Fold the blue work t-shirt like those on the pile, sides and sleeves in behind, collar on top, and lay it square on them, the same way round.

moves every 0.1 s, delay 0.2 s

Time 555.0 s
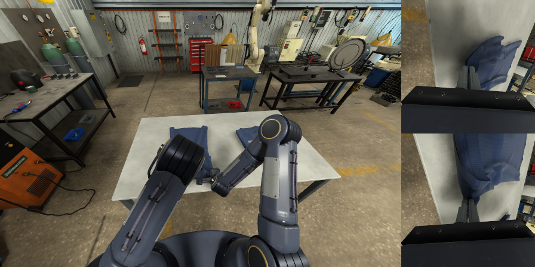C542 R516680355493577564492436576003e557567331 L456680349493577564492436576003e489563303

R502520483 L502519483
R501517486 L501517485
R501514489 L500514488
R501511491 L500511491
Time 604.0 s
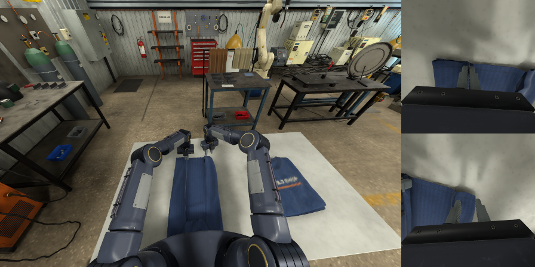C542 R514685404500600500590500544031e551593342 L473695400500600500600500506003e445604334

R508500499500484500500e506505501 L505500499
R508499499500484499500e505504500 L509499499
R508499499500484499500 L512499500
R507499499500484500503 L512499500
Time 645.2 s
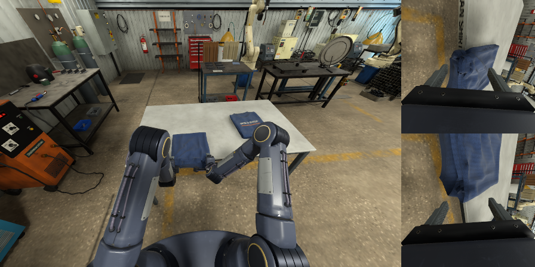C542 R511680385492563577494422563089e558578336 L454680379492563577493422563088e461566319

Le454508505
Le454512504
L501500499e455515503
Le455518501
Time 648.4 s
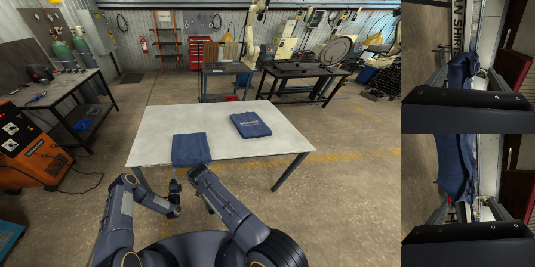C542 R511700381489492599501400492089e498629328 L455700375490493599500400493088e414642323

R501501499502500500500 L500501499
R500500499501500500500 L500500499501500500500
hold
hold
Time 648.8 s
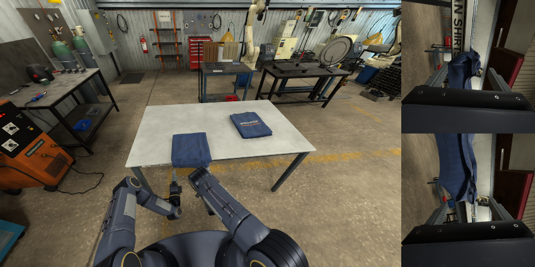C542 R511702381489486598501401486089e499634327 L455702375490486599502401486088e416646322

hold
hold
R501499500
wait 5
Re499500501 Le498501500
L501498500
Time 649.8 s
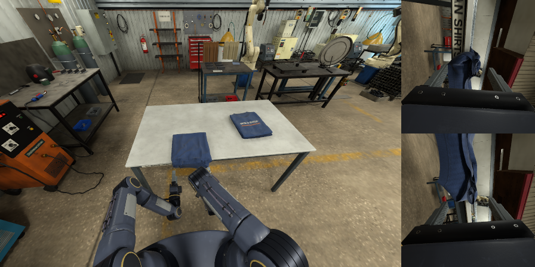C542 R512702381489486598501401486089e499634328 L455702375490486598501401486088e416647322

R500498499e498500501 Le497502501
Re498499502 Le497502502
Re498500502 Le496503502
Re498500502 L500498499e496502503
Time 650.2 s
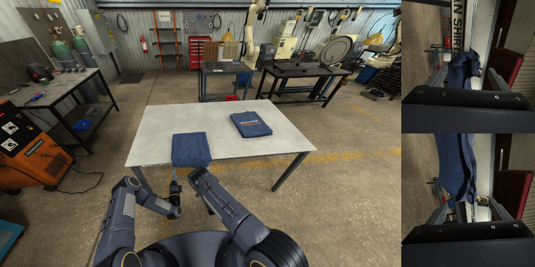C542 R511699381489486598501401486089e498632328 L455699375490486598501401486088e415645323

Re498501501 Le496503503
Re498501501 Le496503503
Re498500501 Le496503502
R501499500e498501501 Le496504502
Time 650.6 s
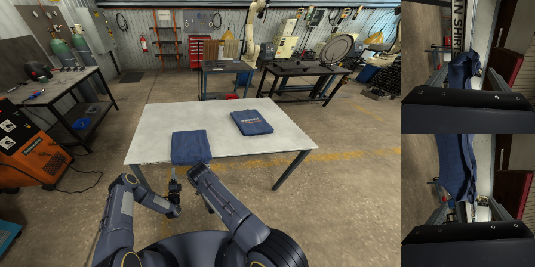C542 R511693381489486598501401486089e497625329 L455693375490486599501401486088e413639324

Re497501500 Le495504502
Re498501500 Le495504502
Re498500500 Le496504502
Re498500500 Le496504502
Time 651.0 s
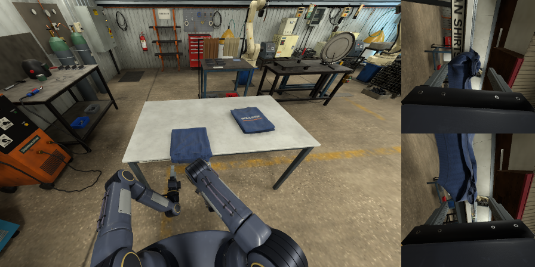C542 R511686381489486598501401486089e496619329 L455686375490486599501401486088e411634325

Re498500499 Le495504502
Re499500498 Le495504501
Re499500498 Le495504501
Re499500497 Le495505500
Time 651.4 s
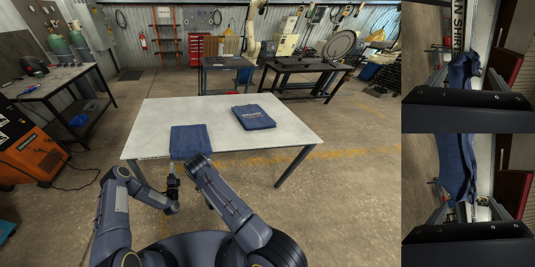C542 R512678381489486598501401486089e496611328 L455678375490486599501401486088e409627325

Re500500497 Le495505500
Re500500496 Le496504499
Re500500496 Le496504499
Re501500496 Le496504499
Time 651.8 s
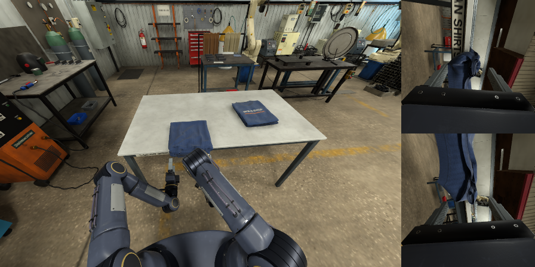C542 R512668381489486598501401486089e495601327 L455668375490486599501401486088e407620326

Re501500495 Le496504498
Re501500494 Le496504498
Re502500494 Le496504498
Re502500494 Le497504497
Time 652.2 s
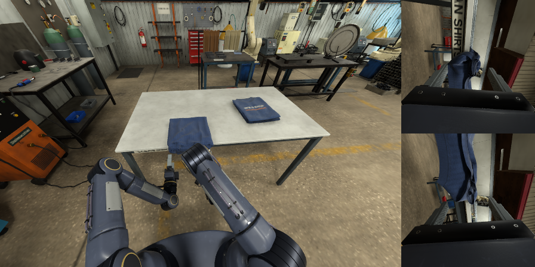C542 R512659382489486598501401486089e495592325 L455659375490486599501401486088e406612325

Re503500493 Le497504497
Re503500492 Le497504496
R501500499e503500491 Le497504496
Re503500493 Le497503496
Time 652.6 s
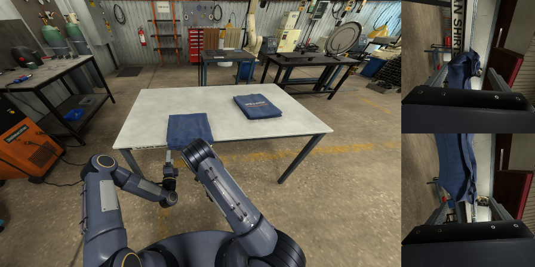C542 R512649382489486598501401486089e497582322 L455649375490486598501401486088e404604323

Re503500494 Le498503497
R500499499e503500495 L500500500e498503497
Re502501496 Le499503498
Re502501497 Le499502498
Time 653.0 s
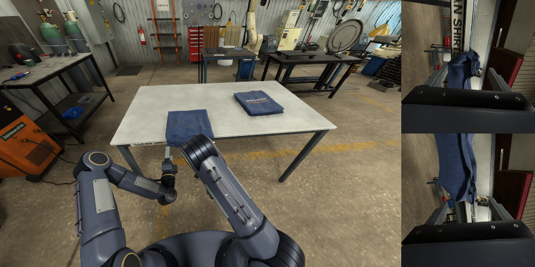C542 R511642381489486598501401486089e498575319 L455642375490486598501401486088e403599322

hold
Re501501498 L501500499e500502499
hold
hold
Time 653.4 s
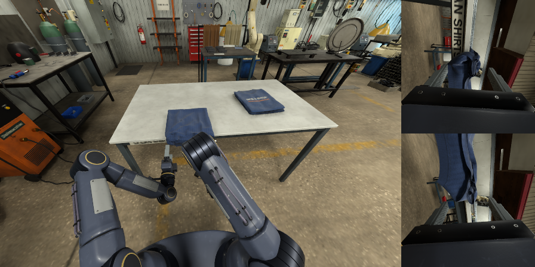C542 R512640381489486598501401486089e498573318 L455640375490486598501401486088e402597321

hold
hold
R501502499502500500500e495508501 L500502499502500500500
R501504499504500501500e489516501 L500503499504500500500
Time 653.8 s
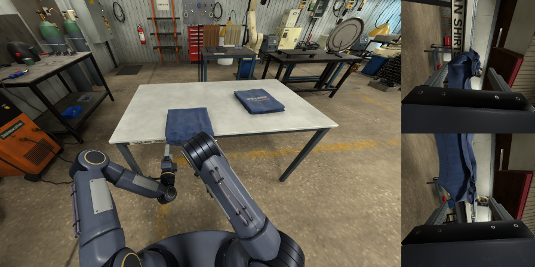C542 R512639381489486598501401486089e499572317 L455640375490486598501401486088e402596321

R501506499507500501500e482526501 L500505499507500501500
R501507500509500501500e479533501 L501506499509500501500
R501509500511500501500e479539501 L501509500511500501500
R501509500512500502497e480543500 L500509500512500501497e506529505
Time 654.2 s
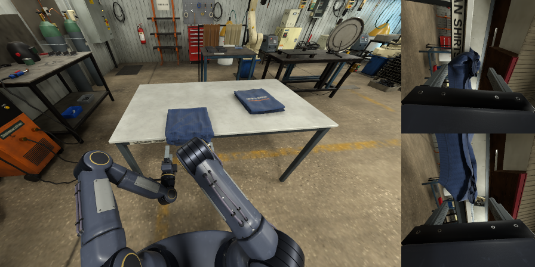C542 R512641381489479597502402479089e494578317 L454641375490479597502402479088e403599322

R501510499513500502500e483542500 L500509499513500502500e500534502
R500509499513501501500e487543499 L500508499513499502500e496536500
R501509500513501501500e489541497 L501509500513500501500e498535498
R501508500513500502497e491540496 L501508500513500501500e499533497
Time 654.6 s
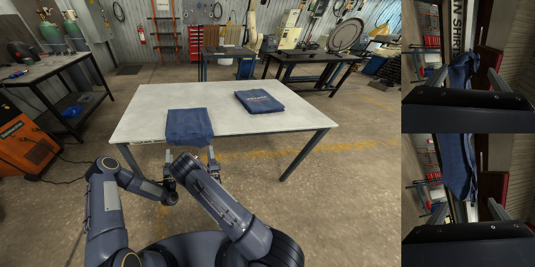C542 R512646382490459591504409459086e485600317 L454646375490459591504409459088e405615325

R501508502513500502500e493540496 L500508502513500502497e499533495
R500509505513500502500e497539497 L500508504513500502496e499531494
R499508507513500502500e503535502 L499508507513500502500e501530494
R500506508513500501497 L500507508513500502500e503529494
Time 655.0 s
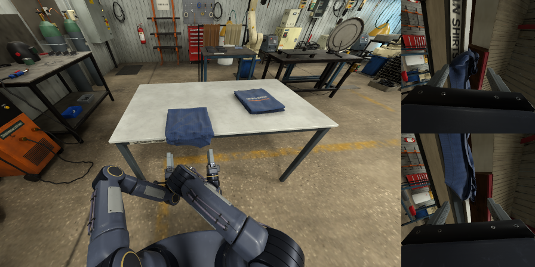C542 R512649383491444582506417444083e482612316 L454649376491444582506417444081e404625324

R500504510513500501500 L499505510512500501500e503526494
R499502511512500501500 L500502511511501501500e504523494
R499500511509500501500 L499499513509500501500e503519494
R499497512507500501500 L499497515507500501500e503517495
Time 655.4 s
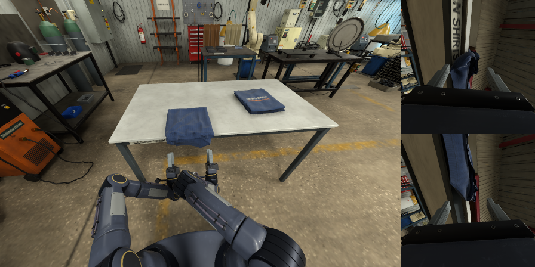C542 R511652387492429570508429430080e485625318 L454652380492430571507429430081e405637321

R499494513505500501500 L499494515506500501500e503514496
R499491512505500500500 L499491513505500501500e501510496
R500489508503500500500 L499489509503500501500e499503498
R500488504 L499488505
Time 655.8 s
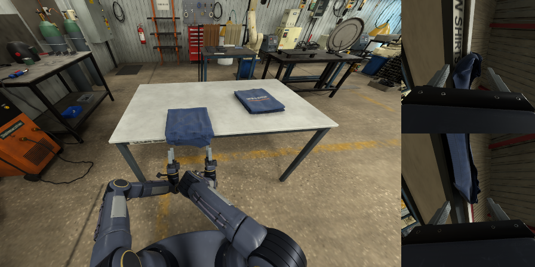C542 R510650392493422563509437423080e489630320 L453650387493422563508437423081e407645319

R500489502 L500489502
R500492501 L501492501
L501496500
R501498500
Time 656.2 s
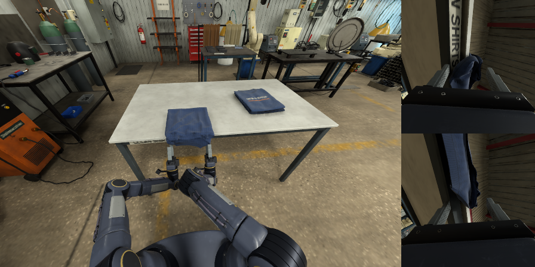C542 R510646394493421561508438422080e489628321 L453646389493421561509438422081e406644319

hold
R501499499
hold
R501498499 L501497499
R501496500 L501495499
R500494501 L501494499
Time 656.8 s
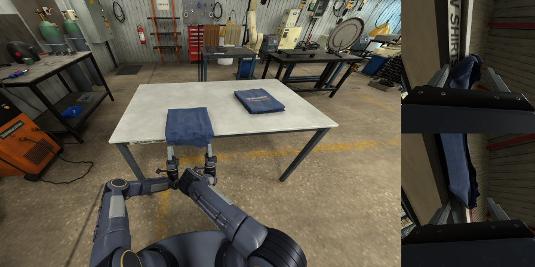C542 R510645394493421561508438422080e489627321 L453645389493421561509438422081e406643319

R500492501 L501492499
R501491500 L502490499
R501489500 L502490499
R501489500 L502489499500500500497
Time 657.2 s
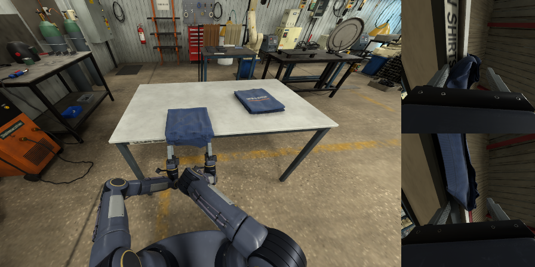C542 R510643395493421561508438422080e488625321 L453642389493421561509438422081e405641319

R501489499 L501489499
R501490497 L501490497e496498498
R501490496 L501491495e494501496
R501491495 L501491494e494502495
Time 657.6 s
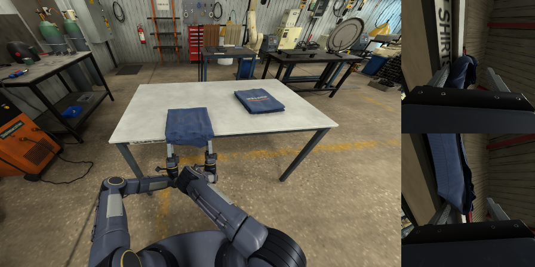C542 R511638395493421561508438422080e487621321 L454638389493421562509438422081e403639319

R501491494 L502490495e494502495
R501490495 L501489496
R501490498499500500500 L501490497499500500500
R500490499498500500500 L501490499498500500500
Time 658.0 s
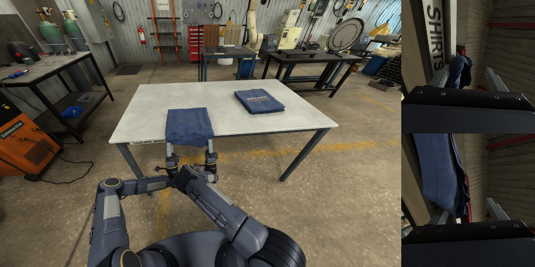C542 R511635393493421561508438422080e486619320 L454635387493422562509438422078e401640317

R500491499498500500500 L501491499498500500500
R501493499 L500493499
R501493499500500500497 L500495499499500500500
hold
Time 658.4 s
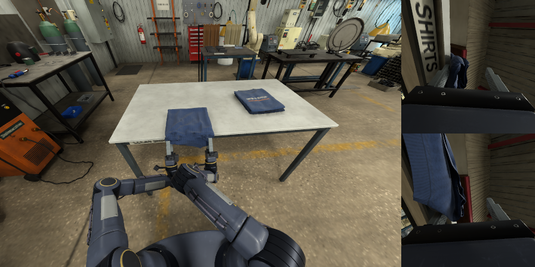C542 R511632393493424564508435424081e485614318 L454631387493423564508436424078e399637317

hold
L501499499
hold
hold
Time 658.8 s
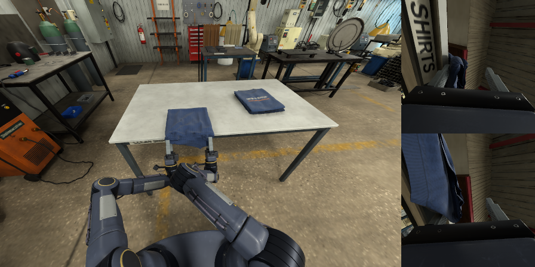C542 R511630393493424564508435424077e484613318 L454630387493424564508435424078e398636317

hold
hold
hold
R500499500498500500500 L501498500499500500500
R500498501496500500497 L501498501497500499496
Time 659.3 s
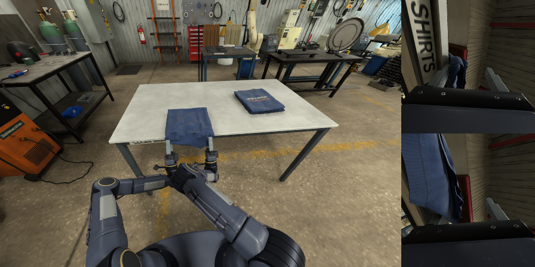C542 R511631393493423564508436424077e485613319 L454630387493424564508435424078e399636317

R500497502494500499500 L500497502494500499500
R501497503492500499493 L500497502491500499492
R501496504490500499500 L500497503489501499500
R500496504488500499497 L500497504488501499497
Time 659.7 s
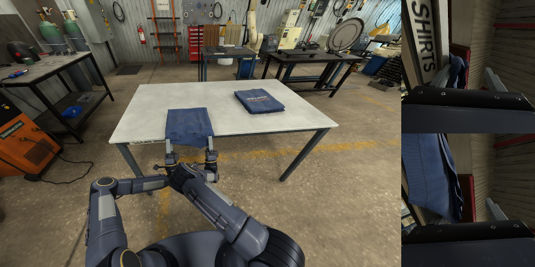C542 R511630394492429570507429430070e483609317 L454630388492429570507429430070e397635316

R500497504488500499500 L500496504488500499500
R500498504488500499496 L500497504488500499496
R500498504488500499500 L500498505488500499500
R500498504488500498497 L500498505488500499496
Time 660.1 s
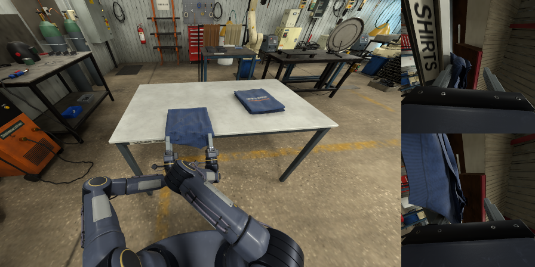C542 R511629396491441580507419441063e482603315 L454629390491441581506419442063e394631315

R500499504488500498500 L501498504488500499500
R500499504488500499496 L500498504489500499496
R500499504488500499500 L500498504488500499500
R500499504488500499497 L500499504488500499497
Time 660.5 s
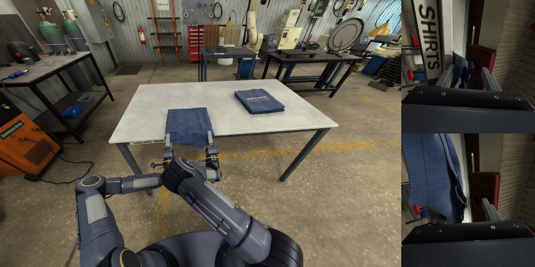C542 R510629398490457590504410457056e481594311 L454628392490457590504410457055e391627314

R501498504488500499500 L500499504488500498500
R501499503488500499496 L500499504488500499497
R500499503488500498500 L501499503488500499500
R500499503488500498500 L501499503488500499497
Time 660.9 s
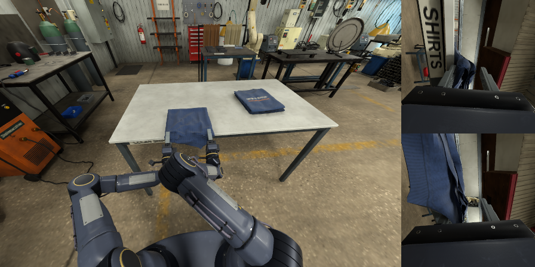C542 R510628400490476596503403476049e483582307 L453628394490476597502403476049e389621312

R500499503489500499500 L501499503489500499500
R501500502490500499497e505484493 L500499502491500499500
R501500501493500499500 L501499501493500499500
R500499500495500500500 L501499500495500499500
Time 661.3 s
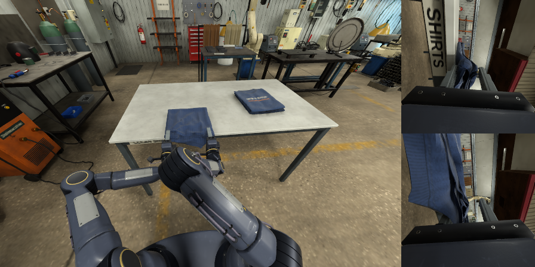C542 R510628402489490599501400490046e485575304 L453628396489491599501400491046e388616312

R501499500
hold
hold
hold
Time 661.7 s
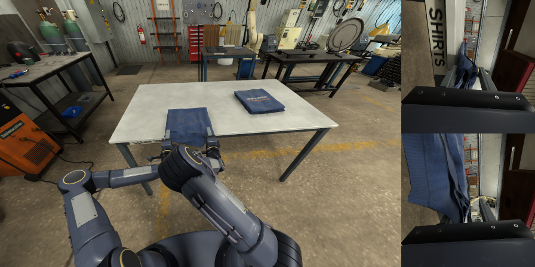C542 R510629402489496599501400496047e486571303 L453628396489497599500400497046e388614312

hold
R501501500500500500495 L500501500500500501495e501506500
R501503500 L500502500e501507500
R500504499 L500503499500500500500e501505500
R500503499 L501503499e502503501
R501503499 L501503499
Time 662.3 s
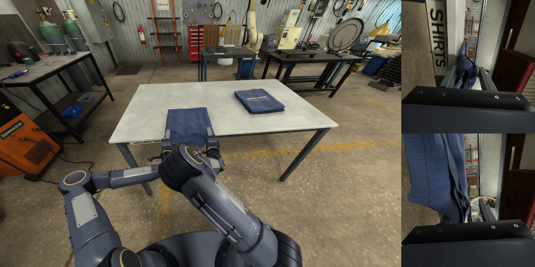C542 R510629402489497599500400497047e486571303 L453629396489497599501400497046e388615312

R501503500500500500495 L501503500500500500495
R500502499 L500502500
R500502499500500500495 L500503499500500500495
R501502499 L501503499
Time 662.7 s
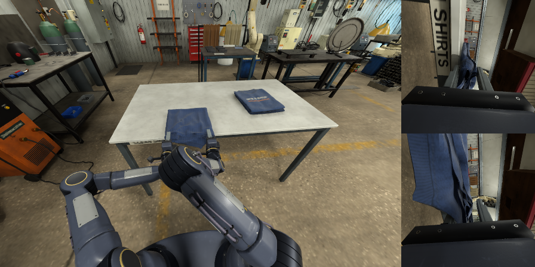C542 R510632402489497599500400497037e486573304 L453631396489497599500400497037e388617312

R501502500500500500495 L501502499500500500495
R501502500 L501501500
R501502499500500500495 L501501500500500500495
hold
